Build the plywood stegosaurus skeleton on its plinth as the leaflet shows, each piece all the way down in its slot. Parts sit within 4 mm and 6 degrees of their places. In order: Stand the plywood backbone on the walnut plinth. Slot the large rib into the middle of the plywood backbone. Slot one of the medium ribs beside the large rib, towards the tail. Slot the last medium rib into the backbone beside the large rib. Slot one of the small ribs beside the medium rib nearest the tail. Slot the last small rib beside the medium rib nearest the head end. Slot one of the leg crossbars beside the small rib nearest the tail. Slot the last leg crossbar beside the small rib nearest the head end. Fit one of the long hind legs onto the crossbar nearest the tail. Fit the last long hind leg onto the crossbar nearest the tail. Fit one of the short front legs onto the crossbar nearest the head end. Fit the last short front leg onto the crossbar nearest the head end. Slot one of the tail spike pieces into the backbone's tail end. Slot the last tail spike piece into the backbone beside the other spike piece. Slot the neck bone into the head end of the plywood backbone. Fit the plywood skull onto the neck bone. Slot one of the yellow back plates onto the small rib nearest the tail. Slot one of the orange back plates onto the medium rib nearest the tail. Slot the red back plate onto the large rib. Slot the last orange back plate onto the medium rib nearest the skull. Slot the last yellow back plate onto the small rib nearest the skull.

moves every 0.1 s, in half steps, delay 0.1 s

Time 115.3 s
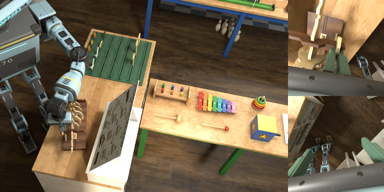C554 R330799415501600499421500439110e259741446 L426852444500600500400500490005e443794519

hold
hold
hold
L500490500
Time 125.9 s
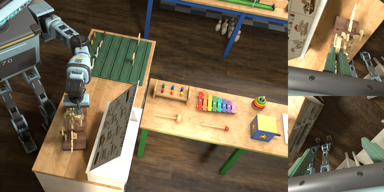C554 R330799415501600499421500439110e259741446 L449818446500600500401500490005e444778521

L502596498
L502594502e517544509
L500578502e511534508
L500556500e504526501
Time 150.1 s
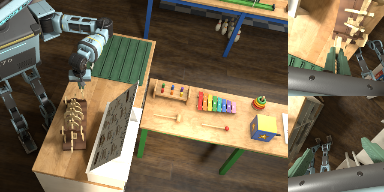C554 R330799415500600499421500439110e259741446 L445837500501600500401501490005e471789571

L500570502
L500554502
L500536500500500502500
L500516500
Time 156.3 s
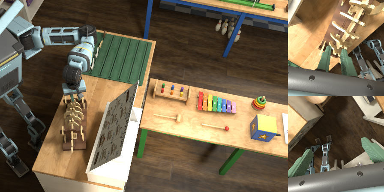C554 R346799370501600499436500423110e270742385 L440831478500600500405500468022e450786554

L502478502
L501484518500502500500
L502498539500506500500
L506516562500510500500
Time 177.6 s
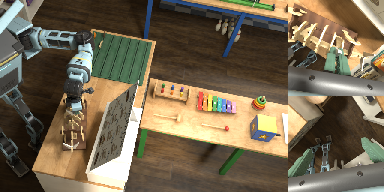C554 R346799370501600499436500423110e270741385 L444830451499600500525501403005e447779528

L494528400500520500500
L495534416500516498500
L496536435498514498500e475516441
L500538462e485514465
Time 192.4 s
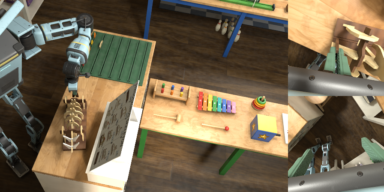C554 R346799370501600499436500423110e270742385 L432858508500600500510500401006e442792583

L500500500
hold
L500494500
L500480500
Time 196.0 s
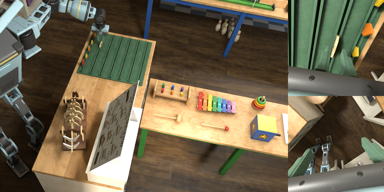C554 R347799370501600499436500423110e270741385 L459872636499600499401499514022e385798628

L504522503
L500514500
hold
hold
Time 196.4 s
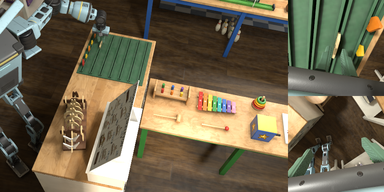C554 R346799370501600499436500423110e270741385 L459876637500600500401500517022e386799627

L498514500498500498500
L498528502499500496500
L500532502
L500528500
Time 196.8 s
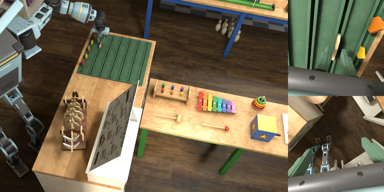C554 R346799370501600499436500423110e270741385 L459880637501600500401501516022e386800627

L500516498
hold
L500500500
L500500500498500500478
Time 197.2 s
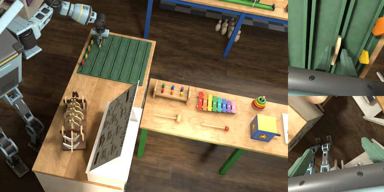C554 R346799370501600499436500423110e270741385 L459883637501600500401501516022e387801627

hold
hold
hold
hold
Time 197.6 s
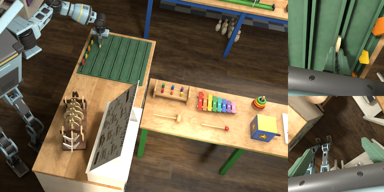C554 R346799370501600499436500423110e270741385 L459883637502600499401502516005e387801627

hold
L500484500
L500468498
L496464487500498500500
L494466473e479494505
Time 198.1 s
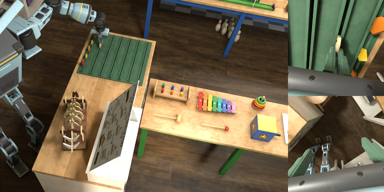C554 R346799370501600499436500423110e270741385 L459878636502600499401502516005e385799628

L488468446500496500500e479494505
L483468416500494500500e477488504
L477470403e483488503
L477472399500494500500e489490502
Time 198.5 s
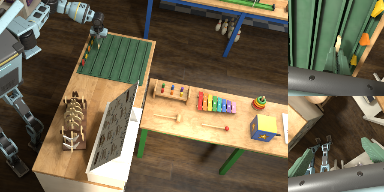C554 R346799370500600499436500423110e270742385 L456871622502600500401502513005e380797629

L477474401500492502500e496492501
L479474400498494502500e506494499
L480474398498494502500e514496498
L477476399500494502500e521498497
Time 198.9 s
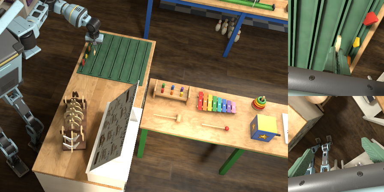C554 R346799370501600499436500423110e270741385 L451865600502600500400502508005e381795629

L479474400500494500500e529498494
L477474399500494500500e538498492
L477474399500494502500e546500489
L479474400500494502500e555502486
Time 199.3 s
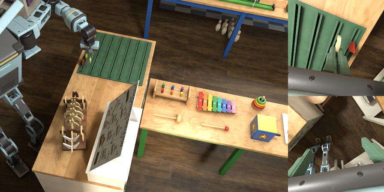C554 R346799370501600499436500423110e270741385 L446859578501600500400501504005e389795627

L479474400498494502500e564504478
L479474400498494500500
L479476402500494500500
L479474402500494502500
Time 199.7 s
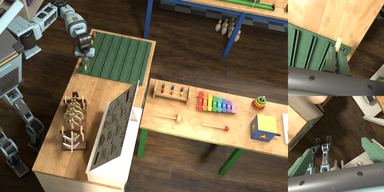C554 R346799370501600499436500423110e270741385 L442854556501600500400501499005e404794621

L477474401500494502500
L477474399500494500500
L479474400500494500500
L479474402500494502500
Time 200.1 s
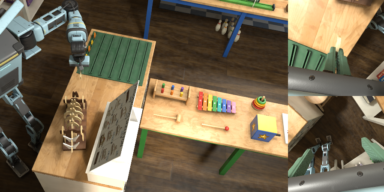C554 R346799370501600499436500423110e270741385 L437848534501600501400501495005e425792607

L481476412500494500500
L484480425498496500500e556484430
L489492444
L494502463500498500500
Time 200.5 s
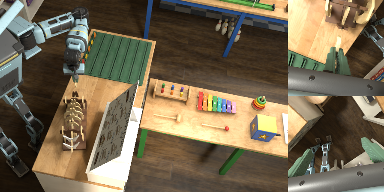C554 R346799370500600499436500423110e270742385 L433843515500600500400500491005e438790591

L495514483
L499522496
L500516500
hold
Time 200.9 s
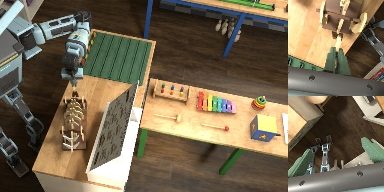C554 R346799370501600499436500423110e270742385 L432846512500600501400500490005e439790588

hold
L500504500498500502500
L498510502496498501500
L498516502
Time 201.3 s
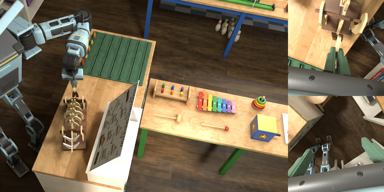C554 R346799370501600499436500423110e270742385 L432847512499600499401499490005e439791589

L500520500
L500522500
L500522500
L500522500
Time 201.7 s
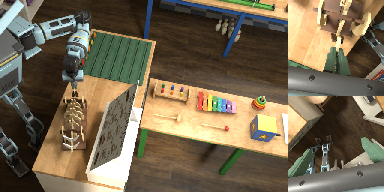C554 R346799370501600499436500423110e270742385 L432852512500600499401499489005e439792589

L500520500
L498512500
hold
hold
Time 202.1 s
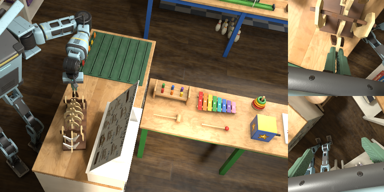C554 R346799370501600499436500423110e270742385 L432855512500600498401500489005e439793589

hold
L500500500500500500517
hold
hold
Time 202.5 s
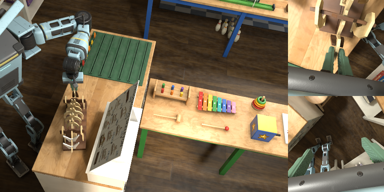C554 R346799370501600499436500423110e270742385 L432855512500600498401500489022e439793589

hold
L500490500
L502474500
L502464502
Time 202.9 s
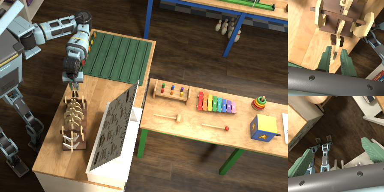C554 R346799370501600499436500423110e270742385 L432852512500600498401500489022e439792589

L501464504
L501474522500502500500
L502492551500504500500
L504508578500506500500
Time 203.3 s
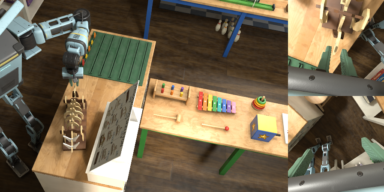C554 R346799370501600500436500423110e270742385 L432847518500600498400500491022e434792596

L505518598500508500500
L506522606500510500500
L506524606502510500500
L506524606502508500500e394510570
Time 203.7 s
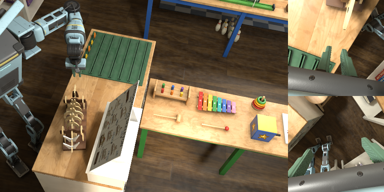C554 R346799370501600499436500423110e270742385 L433852540500600498400500498022e414793615

L506526606502508500500e391510560
L508526604500510500500e393506548
L506526606502510500500e401498535
L507526606502508500500e407498528
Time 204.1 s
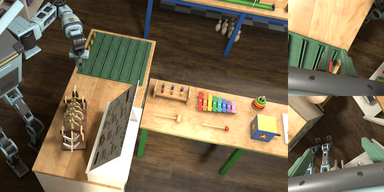C554 R346799370501600499436500423110e270742385 L435857564500600499400500505022e391794626

L506526606500508500500
L506526606500510500500
L507526606502510498500e440494507
L506528600502508498500e449500504
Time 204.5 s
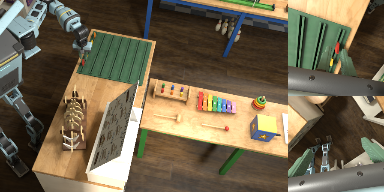C554 R346799370501600499436500423110e270742385 L436863587500600499401500511022e374793630

L506526592502508500500e463500502
L505526574502506500500e478502501
L502526549500504498500
L502528527
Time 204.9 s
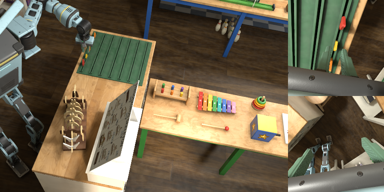C554 R346799370501600499436500423110e270742385 L437869604500600500401500516022e368794630

L501528508
L500522500
L500512500
hold
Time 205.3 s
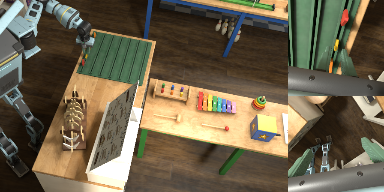C554 R346799370501600499436500423110e270742385 L437874605500600500401500516022e368794630

hold
hold
L500514500
L500528502e506512499
L500532502e506514499
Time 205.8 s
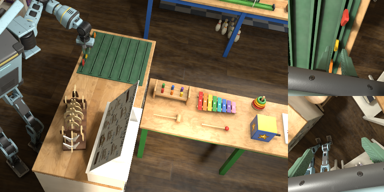C554 R346799370501600499436500423110e270742385 L437876605500600500401500516022e369795630

L498526500e506510499
L498516500
hold
L500500500
